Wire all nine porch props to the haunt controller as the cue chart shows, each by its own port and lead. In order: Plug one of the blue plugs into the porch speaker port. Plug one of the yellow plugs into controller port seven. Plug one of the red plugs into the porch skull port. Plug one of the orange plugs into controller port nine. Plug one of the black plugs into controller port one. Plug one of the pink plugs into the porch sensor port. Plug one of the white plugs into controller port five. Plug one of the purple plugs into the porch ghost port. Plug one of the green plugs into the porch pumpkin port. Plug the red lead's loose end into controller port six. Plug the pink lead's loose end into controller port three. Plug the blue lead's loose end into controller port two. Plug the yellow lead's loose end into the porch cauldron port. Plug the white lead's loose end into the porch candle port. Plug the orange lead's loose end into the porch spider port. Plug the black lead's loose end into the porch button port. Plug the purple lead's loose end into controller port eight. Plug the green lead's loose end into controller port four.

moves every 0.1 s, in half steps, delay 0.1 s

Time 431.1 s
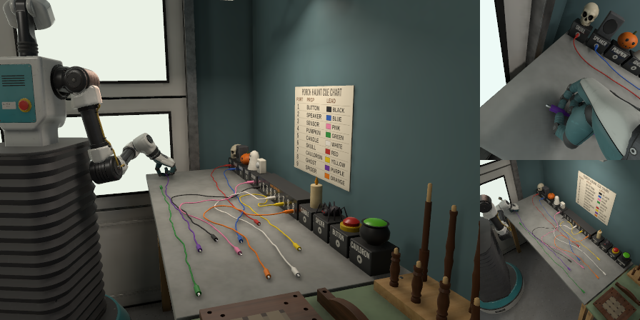C511 R406608683491597523593500537000t517535605i520556608m507544568r490540561l479539555e370576585

R500454500t501504498m500500497r500501497l500501498
R498458501m500500497l500501498
R497470499
Rm500501498r500501499l500501499
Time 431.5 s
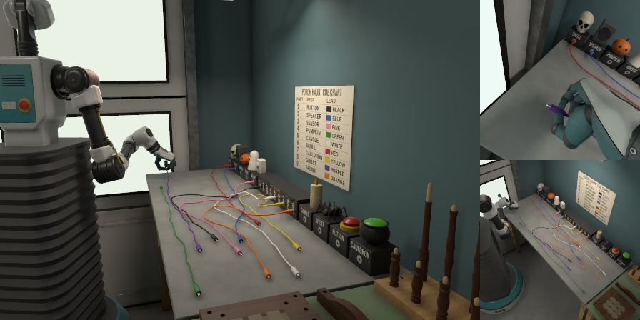C511 R406600682491597523593500537000t518535606i519557608m507544564r490541557l478541552e372576586

R497494499
hold
Rr499502499
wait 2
R514496496502512503500
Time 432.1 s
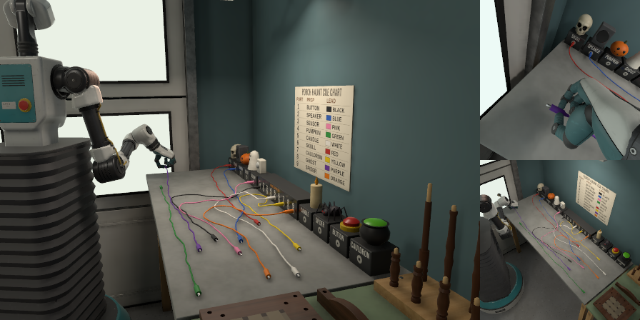C511 R406598682491597523593500537001t518535606i519557608m507545562r490543556l478542551e372576587

R528496492503524510500
R542496489505534513500
R544496488504538514500
R546496487504540514500
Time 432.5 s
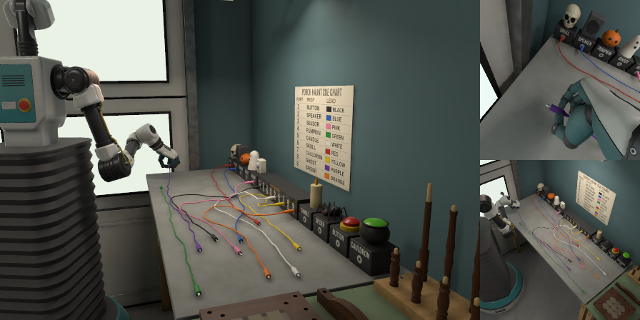C511 R412598681489596527597505522001t518535606i519557608m507545562r490543556l478542551e377575586

R544496488504540514500
R544496488505538513500
R542496489505538513500
R542496489505540516500
